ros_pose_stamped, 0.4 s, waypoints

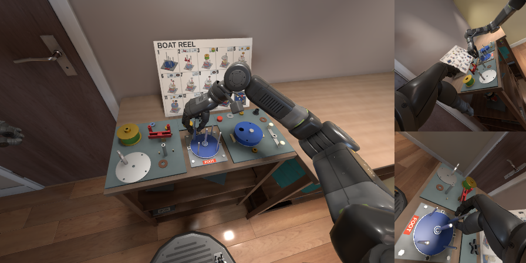R 488 -100 79, -1 3 -100, 17 98 3, 10, tips 15 34 125, 24 59 126, 6 58 126, -10 42 57, -22 41 52. L 389 345 186, 21 -45 -87, -37 78 -50, 96, tips 15 12 123, 21 -106 124, 4 -106 125, -13 -107 122, -28 -104 102. Base. Head -13 40. Camera 157 -18 459, 63 -17 -76, -22 -97 4
right_pose: {position: {x: 0.4877, y: -0.1001, z: 0.0786}, orientation: {x: -0.088, y: -0.996, z: -0.016, w: 0.005}}
right_gripper: {position: 0.0098}
right_thumb: {thumb_x: 0.0149, thumb_y: 0.0340, thumb_z: 0.1246}
right_index: {index_x: 0.0242, index_y: 0.0592, index_z: 0.1256}
right_middle: {middle_x: 0.0058, middle_y: 0.0583, middle_z: 0.1256}
right_ring: {ring_x: -0.0104, ring_y: 0.0419, ring_z: 0.0572}
right_little: {little_x: -0.0217, little_y: 0.0411, little_z: 0.0520}
left_pose: {position: {x: 0.3887, y: 0.3453, z: 0.1857}, orientation: {x: -0.210, y: 0.943, z: -0.254, w: 0.056}}
left_gripper: {position: 0.0960}
left_thumb: {thumb_x: 0.0151, thumb_y: 0.0120, thumb_z: 0.1231}
left_index: {index_x: 0.0211, index_y: -0.1057, index_z: 0.1242}
left_middle: {middle_x: 0.0040, middle_y: -0.1062, middle_z: 0.1253}
left_ring: {ring_x: -0.0125, ring_y: -0.1069, ring_z: 0.1216}
left_little: {little_x: -0.0281, little_y: -0.1044, little_z: 0.1022}
base: {forward: 0.0000, left: 0.0000, turn_left: 0.000}
head: {pan: -0.227, tilt: 0.697}

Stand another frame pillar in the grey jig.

right_pose: {position: {x: 0.4875, y: -0.0998, z: 0.0846}, orientation: {x: -0.088, y: -0.996, z: -0.016, w: 0.005}}
right_gripper: {position: 0.0108}
right_thumb: {thumb_x: 0.0151, thumb_y: 0.0338, thumb_z: 0.1246}
right_index: {index_x: 0.0241, index_y: 0.0601, index_z: 0.1257}
right_middle: {middle_x: 0.0058, middle_y: 0.0592, middle_z: 0.1256}
right_ring: {ring_x: -0.0104, ring_y: 0.0409, ring_z: 0.0632}
right_little: {little_x: -0.0208, little_y: 0.0388, little_z: 0.0574}
left_pose: {position: {x: 0.3888, y: 0.3455, z: 0.1856}, orientation: {x: -0.213, y: 0.943, z: -0.251, w: 0.055}}
base: {forward: -0.0003, left: 0.0000, turn_left: 0.000}
head: {pan: -0.230, tilt: 0.697}
